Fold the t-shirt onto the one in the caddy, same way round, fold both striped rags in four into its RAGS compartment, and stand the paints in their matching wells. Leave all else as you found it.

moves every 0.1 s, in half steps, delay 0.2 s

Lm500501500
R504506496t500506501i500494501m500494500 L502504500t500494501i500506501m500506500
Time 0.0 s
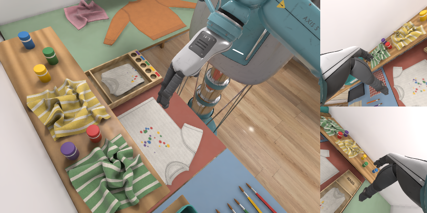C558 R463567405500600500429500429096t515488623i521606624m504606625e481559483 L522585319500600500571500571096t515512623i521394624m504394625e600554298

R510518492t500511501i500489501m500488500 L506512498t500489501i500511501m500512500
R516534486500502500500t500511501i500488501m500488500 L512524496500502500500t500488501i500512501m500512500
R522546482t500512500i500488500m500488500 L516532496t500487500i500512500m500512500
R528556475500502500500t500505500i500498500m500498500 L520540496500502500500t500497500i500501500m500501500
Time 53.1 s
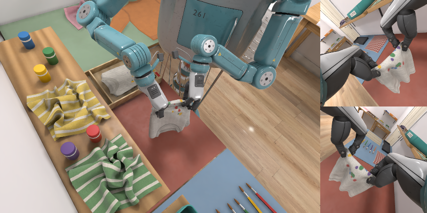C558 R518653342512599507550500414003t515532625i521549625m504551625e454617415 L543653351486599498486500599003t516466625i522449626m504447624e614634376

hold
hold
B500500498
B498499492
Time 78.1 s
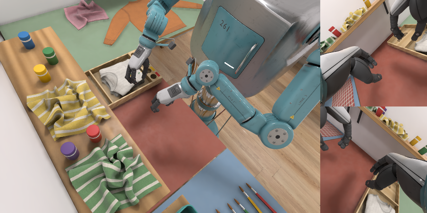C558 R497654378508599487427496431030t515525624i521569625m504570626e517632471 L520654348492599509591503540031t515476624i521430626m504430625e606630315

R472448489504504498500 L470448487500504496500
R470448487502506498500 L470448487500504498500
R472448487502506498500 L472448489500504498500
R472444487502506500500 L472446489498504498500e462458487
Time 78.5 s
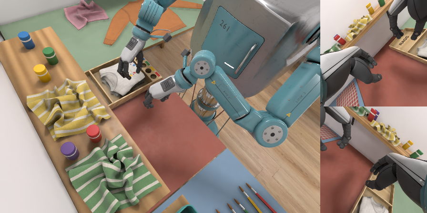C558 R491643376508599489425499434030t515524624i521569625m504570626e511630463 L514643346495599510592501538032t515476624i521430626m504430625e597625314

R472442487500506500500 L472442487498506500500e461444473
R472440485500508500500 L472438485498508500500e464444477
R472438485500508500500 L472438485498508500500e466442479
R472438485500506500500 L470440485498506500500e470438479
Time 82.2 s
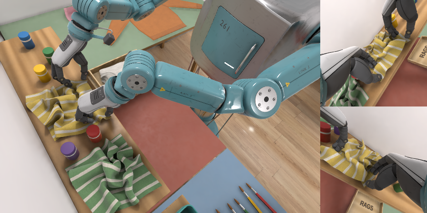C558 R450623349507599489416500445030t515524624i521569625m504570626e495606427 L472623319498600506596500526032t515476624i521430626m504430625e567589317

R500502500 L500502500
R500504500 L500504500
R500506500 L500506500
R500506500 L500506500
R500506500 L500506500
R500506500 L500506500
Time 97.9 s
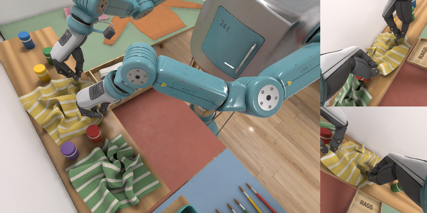C558 R451619349508599489416501446000t513541624i522549625m504551625e494604426 L472618319498600507597500526000t515461624i522449626m505451624e567587316

R500500500502512502500t501481500i500519499m500515499
R500500502502514502500i498512498m500510499
R498500502502516502500i498504499
R498500502502514502500
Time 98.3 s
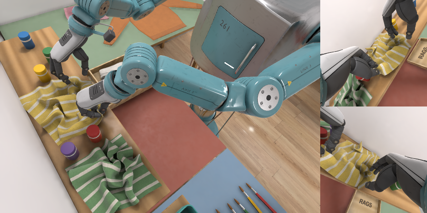C558 R451619349506599490412500452044t514517624i524576627m504575626e495604425 L472618319498600507597500526000t515461624i522449626m505451624e567587316

R498500500504514502500t501500500
R500500500504514502500i500500499
R500500500502514502500t501501500i499499499
R498500502502514502500
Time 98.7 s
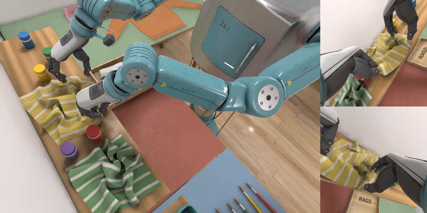C558 R450619349503600491408499462051t514513624i522580626m504579626e495604424 L472618319498600507597500526000t515461624i522449626m505451624e567587317

R498500502502516502500
R498500502504514502500
R500500500504512502500
R500500500502512502500e496488496
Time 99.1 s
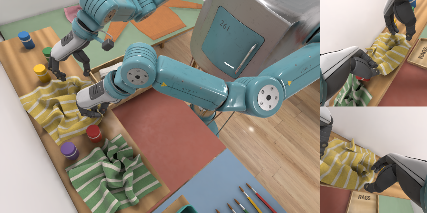C558 R450619350501600493404499472050t515514624i521579625m504579626e496603422 L472618319498600507597500526000t515461624i522449626m505451624e567587317

R500500500502510500500
R498500502502506500500e492488502
hold
R498502500500502500500
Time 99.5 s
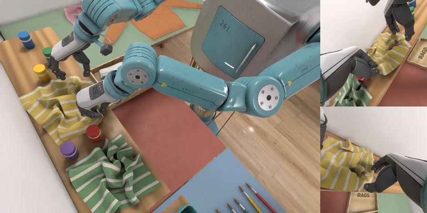C558 R450619350499600495402498481050t515514624i521579625m504579626e496601420 L472618319498600507597500526000t515461624i522449626m505451624e567587317

hold
hold
R502508500
R502518500
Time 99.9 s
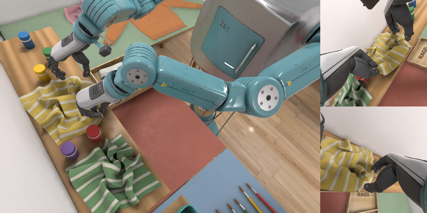C558 R449619350499600495402498482050t515514624i521579625m504579626e495601420 L472618319498600507597500526000t515461624i522449626m505451624e567587316

R502522500498500500500
R500520500
R500512502
hold
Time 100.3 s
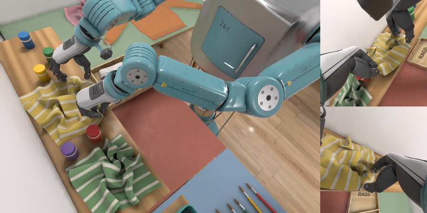C558 R450622350499600495402498482050t515514624i521579625m504579626e496602421 L472618319498600507597500526000t515461624i522449626m505451624e567587316

R500500500
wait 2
R500502500
R500506500
R500508500
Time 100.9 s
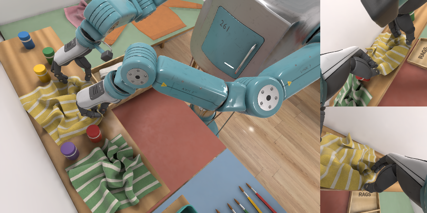C558 R450623350499600494402498482050t515514624i521579625m504579626e496603422 L472618319498600507597500526000t515461624i522449626m505451624e567587316

R500508500
R500508500
R500508500
R500508500
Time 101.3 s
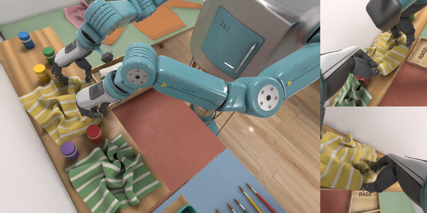C558 R450625350499600494402498482050t515514624i521579625m504579626e496604422 L472618319498600507597500526000t515461624i522449626m505451624e567587316

R500510500
hold
Rt500501501
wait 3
R500508500t500505500i500495500m500495500
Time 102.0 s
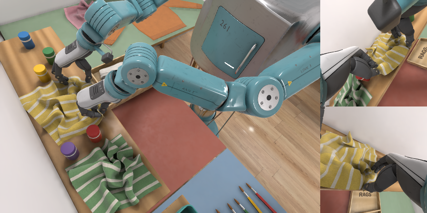C558 R450625350499600494402498482050t515514625i521579625m504579625e496604422 L472618319498600507597500526000t515461624i522449626m505451624e567587316

hold
Rm500495500
Rt500505500i500495500m500495500
Rt500505500m500495500
Rt500506499i500496500m500495500
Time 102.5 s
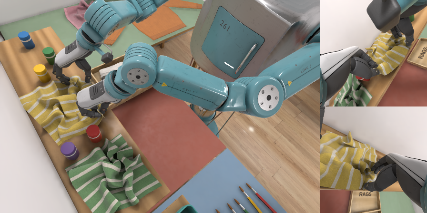C558 R450625350500600494402499482043t515516625i521574625m504574625e496604422 L472618319498600507597500526000t515461624i522449626m505451624e567587316

Rt500506499i500496500m500495500
Rt500506500i500496500m500495500
Ri500496500m500495500
R500510502t500504500i500495500m500495500
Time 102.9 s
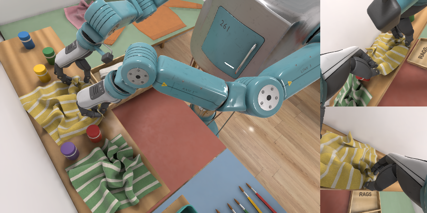C558 R450625350500600494402498482034t515521624i521569625m504568625e496604422 L472618319498600507597500526000t515461624i522449626m505451624e567587316

Rt500506500i500495500m500495500
R498510500t500506500i500495500m500495500
Rt500506500i500495500m500495500
Rt500507500i500495500m500495500
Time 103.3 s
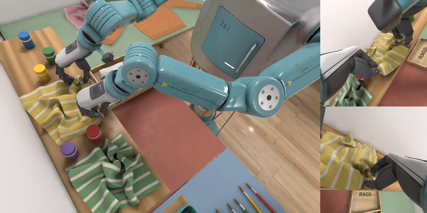C558 R450625350499600494402498482025t515523625i521564625m504562625e496604422 L472618319498600507597500526000t515461624i522449626m505451624e567587316

Rt500507499i500495500m500495500
R498508502t500507499i500495500m500495500
Rt500507500i500495500m500495500
Rt500505500i500494500m500495500
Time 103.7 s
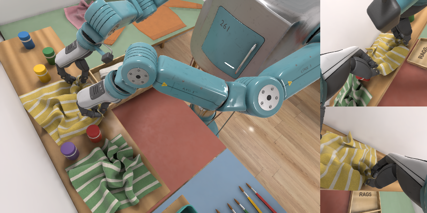C558 R450625350499600494402498482013t515529625i521558626m504556625e496604422 L472618319498600507597500526000t515461624i522449626m505451624e567587316

R500508500t500505500i500494499m500496500 L500500500
R500510500t500507500i500493499m500495500
Rt500504499i500497499m500499500
Rt501515495i499490497m500496498
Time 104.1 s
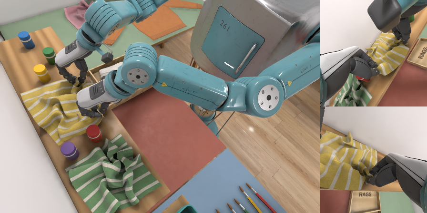C558 R450625350499600494402498482004t515533625i521553626m504551625e496604422 L472618319498600507597500526000t515461624i522449626m505451624e567587316

Rt503527490i498482493m501491496
Rt504533486i498478490m501489495
hold
Rm500489494
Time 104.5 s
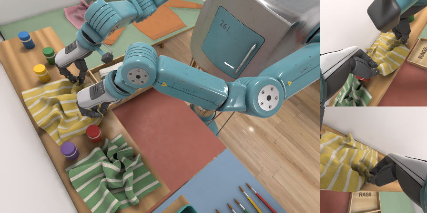C558 R450625350499600494402498482000t515535625i521550625m504550625e496604422 L472618319498600507597500526000t515461624i522449626m505451624e567587316

hold
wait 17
R500500500500496500500 L498498500
R502492500500494498500 L498494500
R502476500500492498500 L500486500
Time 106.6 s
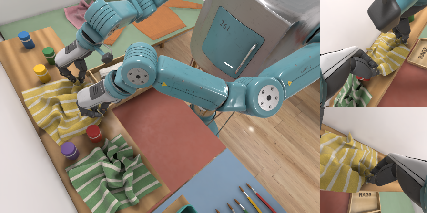C558 R450625350499600494402498482000t515535625i521548625m506549625e496604422 L472618319498600507597500526000t515461624i522449626m505451624e567587316

R502462498500490498500 L500482500
R502454498500486498500 L500476500500498500500
R502452498500486498500 L500472502
R502450498498486498500 L500466502
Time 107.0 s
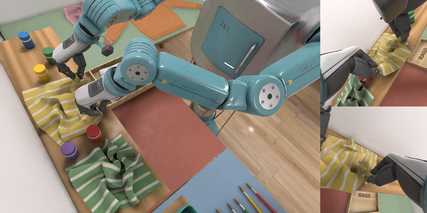C558 R450619350501600494403499475000t515535625i521548625m506549626e495602422 L472615319498600507597500526000t515461624i522449626m505451624e567586316

R504450498498486498500 L502462502
R504450500498486498500 L504456500
R504450500498486498500 L502452502
R502450500498486498500m499490494 L502452502
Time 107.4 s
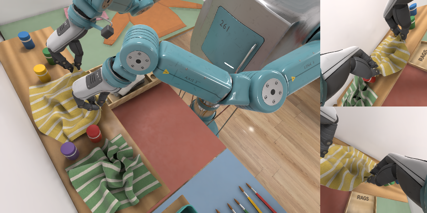C558 R451609349503600493406500465000t514535625i521548625m506549626e493597421 L472607320498600507596500526000t515461624i522449626m505451624e566582317

R502450500498486500500 L504452504
R504452500498486500500t505532486 L506450504500498500500
R506448502498486500500 L508450506e502462494
R510446508498486498500t505532486 L512446508500496500500e506458490
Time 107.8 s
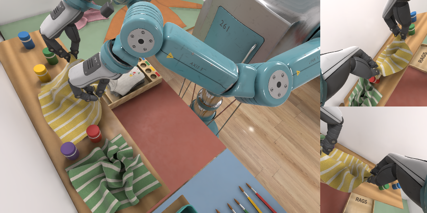C558 R451598349504600492410500456000t513536625i521548625m503548625e491592421 L473597320498600507596500527000t515461624i522449626m505451624e565576317

R514444512500486500500 L516444508500494500500e506464492
R518448516500486500500 L518448510500494500500
R520456518500486500500 L522454512500494500500
R520470520500488500500 L524468514500494500500
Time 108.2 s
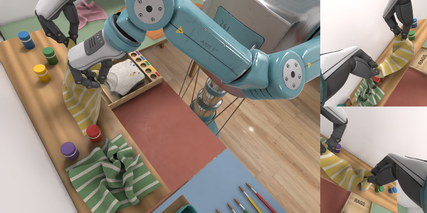C558 R454586351505600492416500446000t513536625i521549625m503548625e490586421 L476585322498600507595500530000t515461624i522449626m505451624e565568316

R522482520502490500500 L526482515500494500500
R526494523e494504518 L532494517500494498500
R533500525502498500500e491504528 L538500517500494498500
R539502529502500502500e489506534 L544502521
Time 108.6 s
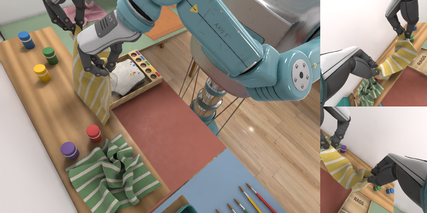C558 R459580355506600492420500440000t513536625i521549625m503548625e489584422 L481580325497600507594500534000t515461624i522449626m505451624e567566314

R543502533504500502500e489502534 L550504523498496500500e519510470
R543502533e489498536 L552502523498494500500e525496467
R545502533502500500500e489496534 L552502523500494498500e527488469
R543502531502500500500e493498528 L550502521500494498500e525486473
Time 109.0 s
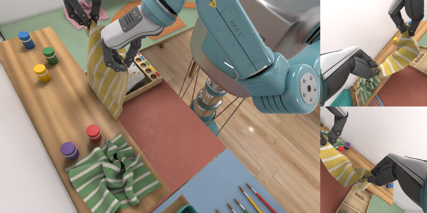C558 R467581362504600494420500439000t513536625i521549625m503548625e487585429 L491580329497600505593501538000t515461624i522449626m505451624e571569308

R537504527504500500500e493494526 L544504517500494498500e520494480
R522502516e494492518 L528502509
hold
hold
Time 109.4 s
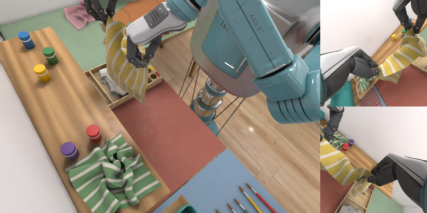C558 R475582368503600496420500440000t513536625i521549625m503548625e485584436 L501580333497600505591501542000t515461624i522449626m505451624e576567302

hold
hold
hold
hold
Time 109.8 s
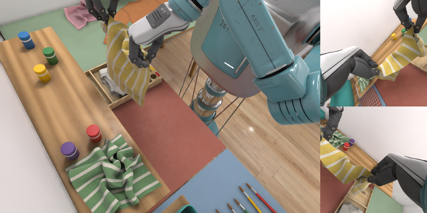C558 R476582368504600496420501440000t513536625i521549625m503548625e484584436 L502581333498600505591500542000t515461624i522449626m505451624e576567302

hold
R512504508e496498514 L514504506500498500500
R524508516e494494522 L528508509
R528516517500500502500e495496528 L534516509e518502482
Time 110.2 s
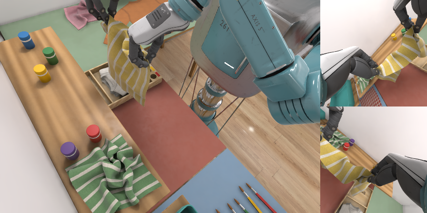C558 R476582368504600496420501440000t513536625i521549625m503548625e484584436 L502581334498600505591500542000t515461624i522449626m505451624e576567302

R528524515e495498532 L532524507e524498480
R526534513e497500534 L530534507e522508482
R522542514e497502536 L528544507e520522486
R522550512e497500540 L528550505
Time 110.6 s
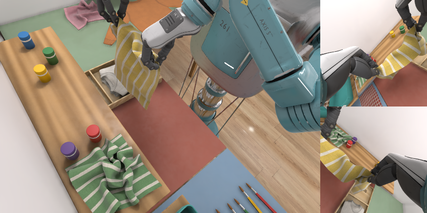C558 R482586372502600496420499440000t513536625i521549625m503548625e483583442 L509585336497600505591500542000t514461624i522449626m505451624e580568299

R520552510e499496538 L526552503
R520552508e499498538 L522552504
R518554508e503510526 L520552502
R514552506 L518552502
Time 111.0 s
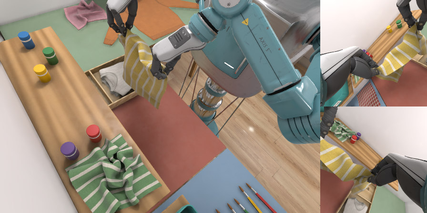C558 R486596374502600496420500440000t513536625i521549625m503548625e483583450 L515595337497600505590500543000t514461624i522450626m505451624e584574295

R512548502 L516548498
R512546500 L516546498
R512546500 L516546498
R512544500 L514546498
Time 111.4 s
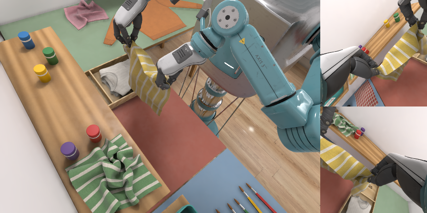C558 R490607375503600496420500439000t513536625i521549625m503548625e483587455 L518606337498600505591500542000t514461624i522450625m505451624e588581293

R512546500 L512546498
R512548500 L512548498
R510548500 L512548498
R510548500 L510548498
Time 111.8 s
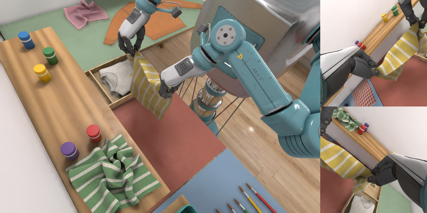C558 R492617375503600496420500439000t513536625i521549625m503548625e485592456 L521616336497600505591500542000t514460624i522450625m505451624e592587292

R510548500 L510548498
R508550498 L510550498
R508550498 L508550496
R508546496e508516502 L508546496
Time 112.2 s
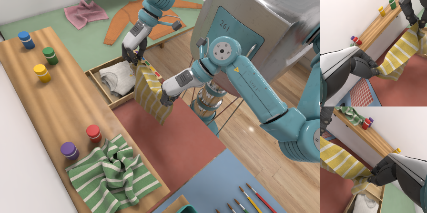C558 R494627375503600496420500439000t513536625i521549625m503548625e487597458 L524626336498600505591500542000t514460624i522450625m505451624e596593291

R506540496e506512504 L506540496
R504532498 L504532498
R502524498 L502524498
R502512498 L502514498
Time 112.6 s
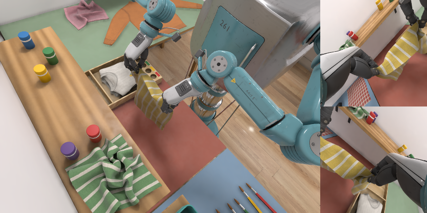C558 R496637374503600496420500439000t513536625i521549625m503548625e488601459 L525636335498600505591500542000t514460624i522450625m505451624e600598291

hold
hold
hold
hold
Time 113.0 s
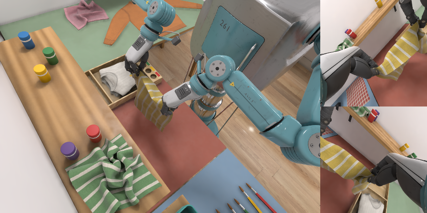C558 R496639374503600496420500439000t513536625i521549625m503548625e489603459 L525638335498600505590500543000t514460624i522450625m505451624e601600292

hold
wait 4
R502504502 L502504502
R506508506500498500500 L506508506500498500500
R510514510 L512516508
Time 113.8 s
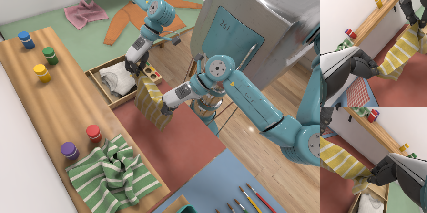C558 R496639374503600496420500439000t513536625i521549625m503548625e489603459 L525638335498600505591500542000t514460624i522450625m505451624e601599292

R512518512500498500500 L514520510500498500500
R514522512500498500500 L516524510500496500500
R514526512500496500500 L516526512
R512526512 L516528512500496500500
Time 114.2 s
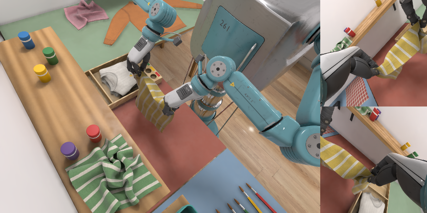C558 R498642376503600496421500439000t513536625i521549625m503548625e490604461 L527641336497600505590500544000t514460624i522450625m505450624e602602292

R512526510500496498500 L514530510
R510526508 L512530508500496500500
R508528508500496500500 L510530506
R506528506 L506528506498496500500
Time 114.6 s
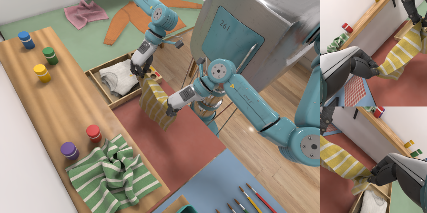C558 R501647378503600496423500436000t513536625i521549625m503548625e492606464 L531647339497600505589500546000t514460624i522450625m505450624e604605294

R504530504500498500500 L504528504
R502530502500498498500 L504530502500498498500
R500530500502498498500 L502532500502498498500
R500532500502498498500 L500532500502498498500
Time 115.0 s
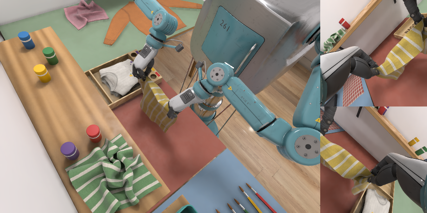C558 R502654379504600496424500435000t513536625i521549625m503548625e493609466 L532653340497600504588501548000t514460624i522450625m505450624e605609295

R500532500502500498500e502504498 L498532498502500496500
R498532498502500498500 L498532498502500496500
R496530496502500496500 L498532498502500496500
R498532498504500496500 L498530498502500496500
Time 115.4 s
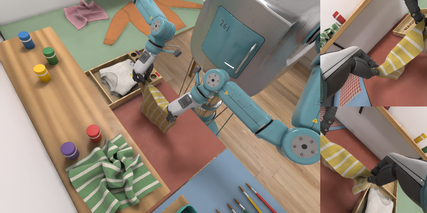C558 R503660379505600498425502434000t513536625i521549625m503548625e494610467 L533660340499600505587498549000t514460624i522450625m505450624e606612297

R496530498504500496500 L496530498502500496500e498502502
R494526494 L492528496502500498500
R490524492502500498500 L488524492502500498500
R486524488502500496500 L486524488504500496500
